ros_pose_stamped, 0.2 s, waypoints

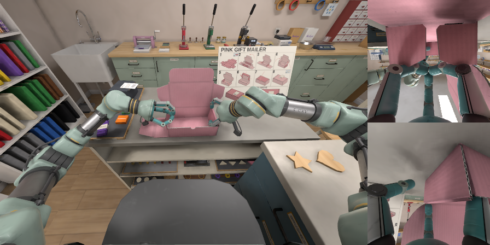R 534 -149 907, 60 24 -76, -1 96 29, 65, tips 0 -39 141, 32 19 140, -39 22 142. L 502 42 940, 3 -95 -31, 88 18 -44, 4, tips 0 9 131, 8 -5 133, -9 -6 133. Base. Head 0 45. Camera 99 2 1296, 71 0 -71, 0 -100 0
right_pose: {position: {x: 0.5343, y: -0.1493, z: 0.9065}, orientation: {x: 0.042, y: 0.937, z: 0.141, w: 0.316}}
right_gripper: {position: 0.0649}
right_thumb: {thumb_x: 0.0000, thumb_y: -0.0393, thumb_z: 0.1408}
right_index: {index_x: 0.0320, index_y: 0.0185, index_z: 0.1404}
right_middle: {middle_x: -0.0392, middle_y: 0.0223, middle_z: 0.1423}
left_pose: {position: {x: 0.5020, y: 0.0423, z: 0.9396}, orientation: {x: 0.406, y: 0.702, z: -0.496, w: 0.312}}
left_gripper: {position: 0.0040}
left_thumb: {thumb_x: 0.0000, thumb_y: 0.0093, thumb_z: 0.1314}
left_index: {index_x: 0.0083, index_y: -0.0053, index_z: 0.1327}
left_middle: {middle_x: -0.0093, middle_y: -0.0057, middle_z: 0.1329}
base: {forward: 0.0000, left: 0.0000, turn_left: 0.000}
head: {pan: -0.001, tilt: 0.785}

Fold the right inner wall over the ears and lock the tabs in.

right_pose: {position: {x: 0.5354, y: -0.1522, z: 0.9050}, orientation: {x: 0.051, y: 0.942, z: 0.135, w: 0.302}}
right_gripper: {position: 0.0491}
right_thumb: {thumb_x: 0.0000, thumb_y: -0.0391, thumb_z: 0.1408}
right_index: {index_x: 0.0336, index_y: 0.0098, index_z: 0.1394}
right_middle: {middle_x: -0.0121, middle_y: 0.0123, middle_z: 0.1358}
left_pose: {position: {x: 0.5042, y: 0.0384, z: 0.9244}, orientation: {x: 0.403, y: 0.700, z: -0.501, w: 0.310}}
left_gripper: {position: 0.0096}
left_thumb: {thumb_x: 0.0000, thumb_y: 0.0121, thumb_z: 0.1331}
left_index: {index_x: 0.0154, index_y: -0.0026, index_z: 0.1341}
left_middle: {middle_x: -0.0093, middle_y: -0.0058, middle_z: 0.1329}
